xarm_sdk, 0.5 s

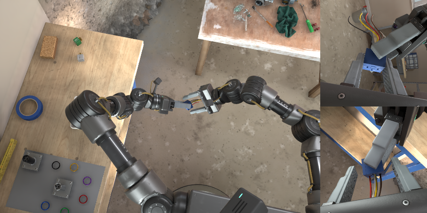R 498 221 124, -20 75 -63, 58 61 54, 59. L 493 235 122, 19 -93 -30, -42 -36 84, 31. Camera 34 254 1423, 31 6 -95, 21 -98 0
right.set_servo_cartesian([497.9, 221.0, 124.4, 139.2, -33.7, 162.1])
right.set_gripper_position(456)
left.set_servo_cartesian([493.0, 235.1, 122.4, 109.9, -27.2, 2.3])
left.set_gripper_position(241)

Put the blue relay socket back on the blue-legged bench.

right.set_servo_cartesian([504.0, 201.1, 141.2, 139.2, -33.7, 162.1])
right.set_gripper_position(466)
left.set_servo_cartesian([489.8, 238.4, 122.1, 109.9, -27.2, 2.3])
left.set_gripper_position(0)
